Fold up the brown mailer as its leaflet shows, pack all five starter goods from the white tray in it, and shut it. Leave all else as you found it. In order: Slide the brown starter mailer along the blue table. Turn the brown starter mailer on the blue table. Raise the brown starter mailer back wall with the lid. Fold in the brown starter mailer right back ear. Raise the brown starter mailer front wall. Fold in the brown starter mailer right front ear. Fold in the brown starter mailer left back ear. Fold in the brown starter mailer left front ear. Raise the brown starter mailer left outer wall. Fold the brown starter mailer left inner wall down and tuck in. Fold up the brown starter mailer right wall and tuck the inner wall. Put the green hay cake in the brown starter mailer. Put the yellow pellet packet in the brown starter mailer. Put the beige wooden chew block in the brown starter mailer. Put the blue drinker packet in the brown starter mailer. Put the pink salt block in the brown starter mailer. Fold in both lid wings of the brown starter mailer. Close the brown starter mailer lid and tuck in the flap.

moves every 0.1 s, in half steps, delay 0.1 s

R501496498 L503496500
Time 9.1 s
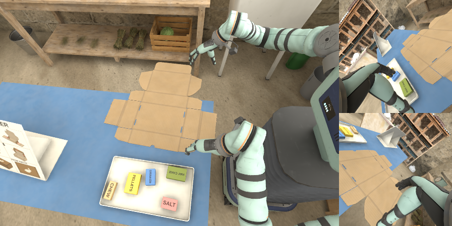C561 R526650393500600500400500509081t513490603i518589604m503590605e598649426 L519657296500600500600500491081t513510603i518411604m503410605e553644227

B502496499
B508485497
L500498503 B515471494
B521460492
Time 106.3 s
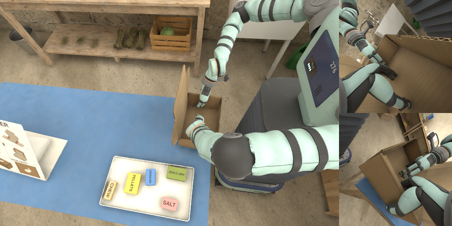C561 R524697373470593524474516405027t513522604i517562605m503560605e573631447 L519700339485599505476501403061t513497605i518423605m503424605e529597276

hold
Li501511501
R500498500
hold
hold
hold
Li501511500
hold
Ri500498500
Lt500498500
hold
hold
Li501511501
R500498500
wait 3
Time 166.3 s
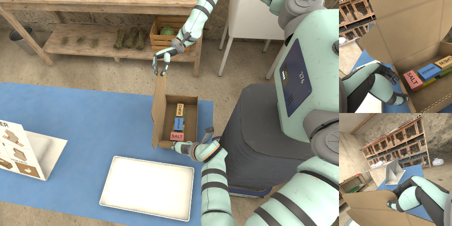C561 R481638370485541410401500517002t513530605i518544606m503544606e555589453 L503682312504590542600497497036t515488605i518438606m503440606e524608227

R504498501503500532500t501513495i499492496m501494497 Lt499489498i499507499m500503499
R506498499504500548500t502521490i499487493m501492495 Lt499480496i499513497m500506498
R507500500505500564500t502524488i499485492m501492495 Lt500473492i499518495m500508497
R510502500506500572500t502525489i500485492m501493497 Lt500478494i500512496m500505498
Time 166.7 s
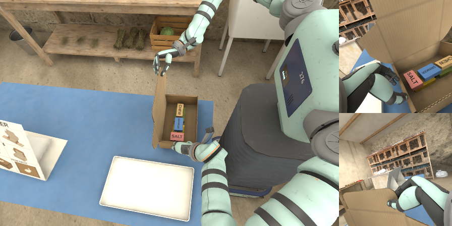C561 R482637370473537411406471516000t514532604i515543605m503541604e558601455 L503683312504590542600497497021t514479604i517446604m503444604e524608227

R513504500506500576500t501523490i501482492 Lt498508502i500491502m500495501
R516508499506500576500t500521490i500481491 Li500485504m500493502
R514506498504500548500i500480490m500495497 Lt499517505i500482505
R498494499499500482500t497522490i498481492 L503500500t499515503i501485503
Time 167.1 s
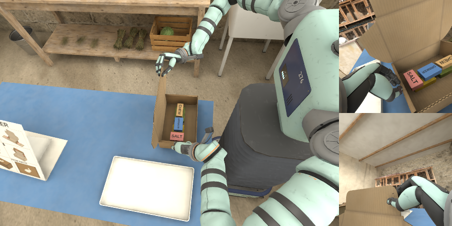C561 R483638370458524412431429513000t517533604i517545606m504539604e560614454 L502683312503591542600498497012t514470602i517448603m503443604e524608227

Lt499513502i501487502
Ri498481491m500497499 Lt499511501
Lt499509501
R501498498499502502500t496524489i497482492m500498499 Lt499508501
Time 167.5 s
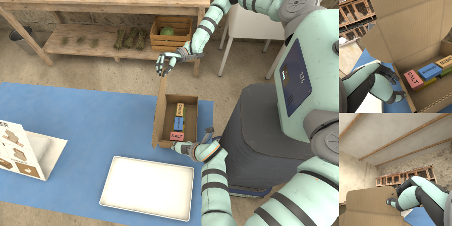C561 R483638370461528412424436513000t517532604i518543606m504538604e560612455 L502682312503591542600498497030t513482604i518437606m503441605e524608227

R502500497498502509500 Li500496500
R505504496502502531500e496528489 L503506502i500498500
R510510497505502551500 L504508505t499505500i500499500
R511514496504502558500 L505510506i500501500
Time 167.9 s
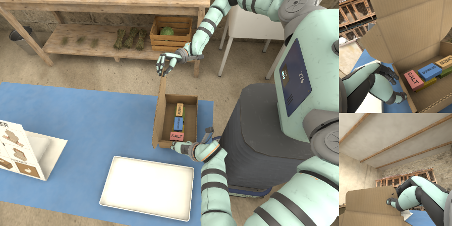C561 R484638370457523412434426513000t517532604i518544606m504538604e560617453 L502682312503591542600498497033t513483605i518434606m503440605e524608227

R510518497503502560500 L505512506500500497500t499504500i500503500
R507524498504502565500t495523489 Lt499504501i500504500
R505530496504502568500 Lt499503501i500506500
R507534498506502566500e478560449 Li500507500
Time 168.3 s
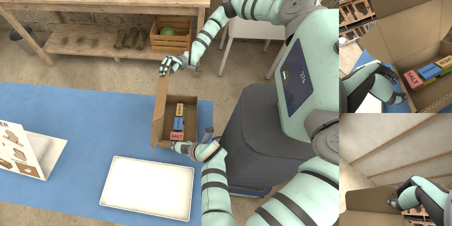C561 R485641369451505413474404510000t515533604i518544606m504540605e558630446 L502682312503590543600498497034t513484605i518434606m503440605e524608227

R507534498505500564500m500494497 Lt499502500i500507499
R502532497505500554500t497521490i497480490m500492496 Lt499501500i500508499
R501528498505500544500 Lt499500500i500509499
R500520497503500530500 Li500510498
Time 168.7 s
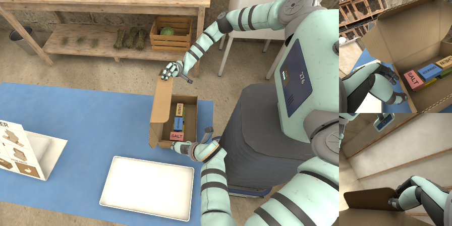C561 R486647369452486413517402506000t513534604i518543606m502543606e553639436 L502682312504590543600497497034t513484605i518435606m503440605e524608227

R498512499502500517500t499520491i497482491m502489494 Lt499499500
R500506500 Lt499498500i500509498
Li500500501
Lt499500501i500496501
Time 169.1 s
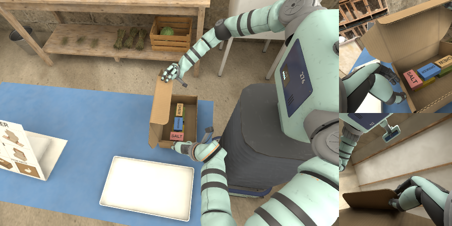C561 R486649369454482413528404505000t512533604i519542606m501543606e552640433 L503682312505590543600496496026t512481604i518445604m503440605e524608227

hold
R500502500501500496500t500514494i498489495m503492496 L501506506t499504501i500491501m500496500
R502500501500500487500t500503499i499497499m501498499 L500492503t499505501i500490501
R505496504498500479500t500499500i500501500m499500500 L498478489t500506501i500491501
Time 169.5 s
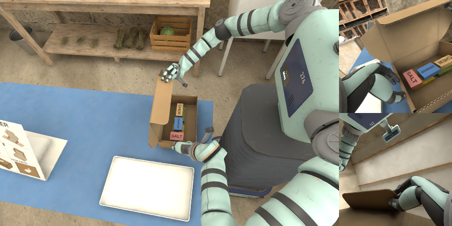C561 R486649369453483413525403505000t512533604i519543606m502544606e553640434 L503682312505590542600496496029t512481605i518441605m503439605e524607227

R508488509498500466500t500499500i500501500m499501500 L491468451
R510484520498498456500t500498500i500501499m499501499 L481466421503498502500t501500499i500501500
R512480541495498449500t500497500i500501499m500501499e530452560 L465464419513492502500e556448445
R512480568494500448500t500493500i500508499m500508499e536438566 L446462435526486502500i500503500
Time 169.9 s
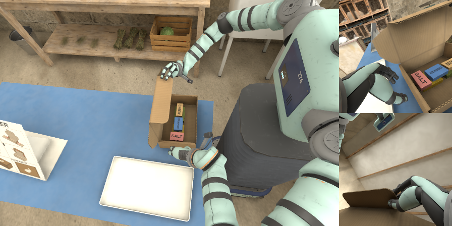C561 R487647372451494413498400507004t512531604i519547606m500547607e559633445 L499676301504589544600497498037t512486605i518435606m503437605e533598217

R508484600495500449500t500488500i499513498m501513498 L425458457539480501500
R508486620496500455500t500484500i499517499m502514498 L410454473548476503500
R510484627495500459500t500488500i499511500m502510499 L407454478554474505500e534546478
R511488610497500468500t500495500m502505500 L421460479548476503500e529560484
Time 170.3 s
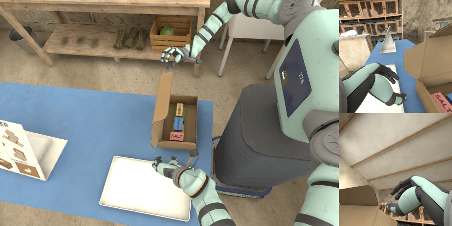C561 R489644395451510413462408511029t512518604i518561605m501560605e569617459 L481667293494572569599497512035t512485604i518437606m503437605e542599211

R507492560498500483500 L456476485528484503500
L488490496510494503500
R500498500
L502498501
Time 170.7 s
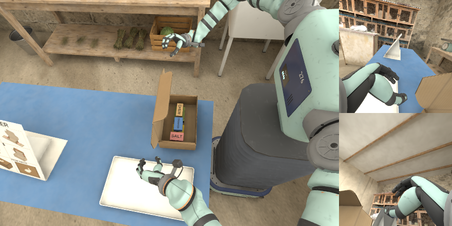C561 R490643406453514413452413512035t512516604i518564605m503563605e572613461 L473662291487559580598495520035t512485604i518437606m503437605e544605209

R501498498500500500500
R501500496501500498500
R495502486502500494500 L503498500
R486508475501500488500e498516496
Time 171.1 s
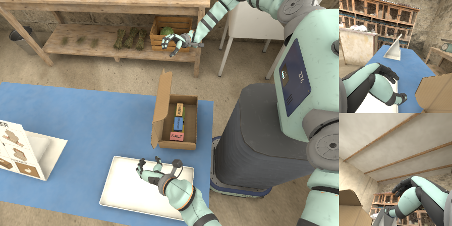C561 R489644406453515413451414512035t512516604i518564605m503563605e571613460 L473662291486558580598495520035t512485604i518437606m503437605e544605209

R479512467503502482500e504526495
R475516464505504476500e505530494
R471518461504506471500e502532491
R470522460503506465500e506540489
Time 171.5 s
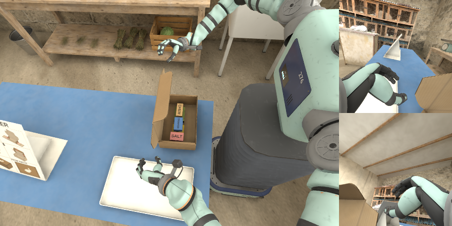C561 R484647398454524414439422511035t512516604i518564605m503563605e572619459 L473662291486558580598495520035t512485604i518437606m503437605e544605209

R471522466503508460500e511544488
R475520477501512456500e516544489
R481520488499514452500t501499500e518546489
R488518496498514449500e522546487
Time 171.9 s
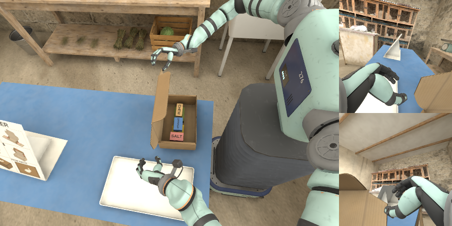C561 R477653392458538417418444515035t512516604i518564605m503563605e575628457 L473662291486558580598495520035t512485604i518437606m503437605e544605209

R497518508499516452500
R504518521499516454500
R514518528498516456500e526536489
R519516532498516459500e527536487
